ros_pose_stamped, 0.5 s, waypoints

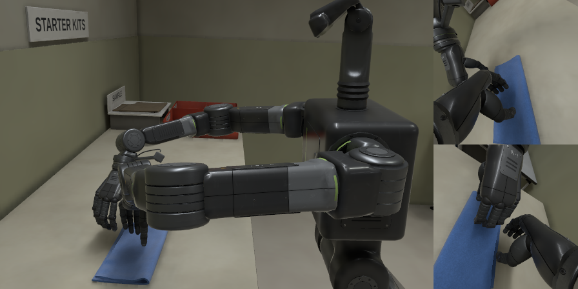R 567 -115 75, -3 -4 -100, 29 96 -4, 48, tips 15 15 124, 21 79 125, 4 78 125, -13 79 122, -28 81 109. L 485 -47 75, -3 4 -100, -30 95 5, 48, tips 15 -15 124, 21 -78 125, 4 -78 125, -13 -79 121, -28 -81 109. Base. Camera 265 851 602, 4 -96 -29, -100 -5 4
right_pose: {position: {x: 0.5667, y: -0.1153, z: 0.0748}, orientation: {x: -0.148, y: -0.989, z: 0.020, w: 0.011}}
right_gripper: {position: 0.0484}
right_thumb: {thumb_x: 0.0150, thumb_y: 0.0151, thumb_z: 0.1240}
right_index: {index_x: 0.0208, index_y: 0.0786, index_z: 0.1254}
right_middle: {middle_x: 0.0037, middle_y: 0.0783, middle_z: 0.1251}
right_ring: {ring_x: -0.0126, ring_y: 0.0789, ring_z: 0.1216}
right_little: {little_x: -0.0278, little_y: 0.0807, little_z: 0.1090}
left_pose: {position: {x: 0.4849, y: -0.0467, z: 0.0749}, orientation: {x: 0.150, y: -0.988, z: -0.021, w: 0.011}}
left_gripper: {position: 0.0484}
left_thumb: {thumb_x: 0.0151, thumb_y: -0.0147, thumb_z: 0.1239}
left_index: {index_x: 0.0212, index_y: -0.0782, index_z: 0.1252}
left_middle: {middle_x: 0.0036, middle_y: -0.0781, middle_z: 0.1251}
left_ring: {ring_x: -0.0127, ring_y: -0.0788, ring_z: 0.1214}
left_little: {little_x: -0.0276, little_y: -0.0807, little_z: 0.1094}
base: {forward: 0.0000, left: 0.0000, turn_left: 0.000}

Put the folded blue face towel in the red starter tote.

right_pose: {position: {x: 0.5593, y: -0.0932, z: 0.0487}, orientation: {x: -0.026, y: -1.000, z: -0.012, w: 0.001}}
right_gripper: {position: 0.0481}
right_thumb: {thumb_x: 0.0151, thumb_y: 0.0152, thumb_z: 0.1240}
right_index: {index_x: 0.0214, index_y: 0.0786, index_z: 0.1251}
right_middle: {middle_x: 0.0037, middle_y: 0.0785, middle_z: 0.1251}
right_ring: {ring_x: -0.0129, ring_y: 0.0788, ring_z: 0.1212}
left_pose: {position: {x: 0.4684, y: -0.0724, z: 0.0492}, orientation: {x: 0.020, y: -1.000, z: 0.012, w: 0.001}}
left_gripper: {position: 0.0486}
left_thumb: {thumb_x: 0.0150, thumb_y: -0.0148, thumb_z: 0.1240}
left_index: {index_x: 0.0213, index_y: -0.0788, index_z: 0.1246}
left_middle: {middle_x: 0.0037, middle_y: -0.0782, middle_z: 0.1250}
left_little: {little_x: -0.0271, little_y: -0.0813, little_z: 0.1087}
